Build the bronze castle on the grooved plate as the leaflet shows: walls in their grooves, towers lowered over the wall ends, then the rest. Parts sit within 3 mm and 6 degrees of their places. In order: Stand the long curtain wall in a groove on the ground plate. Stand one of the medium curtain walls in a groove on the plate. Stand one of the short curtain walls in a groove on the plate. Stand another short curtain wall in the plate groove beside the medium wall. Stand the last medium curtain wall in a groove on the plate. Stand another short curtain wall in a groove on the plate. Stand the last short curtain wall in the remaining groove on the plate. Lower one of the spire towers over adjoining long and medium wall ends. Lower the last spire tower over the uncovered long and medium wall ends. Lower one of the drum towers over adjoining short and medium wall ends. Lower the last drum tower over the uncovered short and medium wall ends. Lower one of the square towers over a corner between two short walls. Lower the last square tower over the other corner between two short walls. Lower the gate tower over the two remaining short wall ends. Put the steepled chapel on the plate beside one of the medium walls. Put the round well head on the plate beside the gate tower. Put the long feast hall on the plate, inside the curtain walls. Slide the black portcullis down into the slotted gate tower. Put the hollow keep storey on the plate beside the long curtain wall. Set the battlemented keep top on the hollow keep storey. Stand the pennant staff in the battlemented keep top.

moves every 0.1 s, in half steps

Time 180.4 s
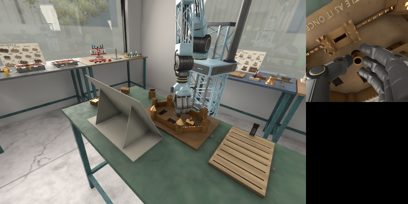C528 R538604428503600492528491405019t500480676i530514676m500522678r470515676e536424466

R500504503
R498506501502500499500
R501506502
R501506502
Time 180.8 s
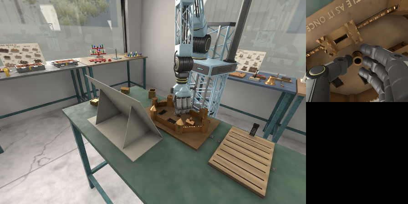C528 R538605428503600493528493404019t500480676i530514676m500522678r470515676e534425466

R500506500i500499500m500490497r500499500
R500506500
R498506501
R498508501
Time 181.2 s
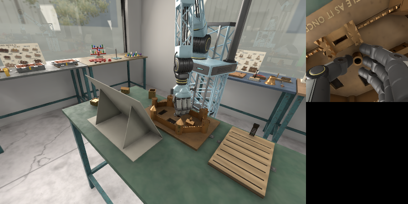C528 R538606428503600493528493404019t500480676i530513676m500522678r470515676e535426464

R500506500
R501504502
hold
hold
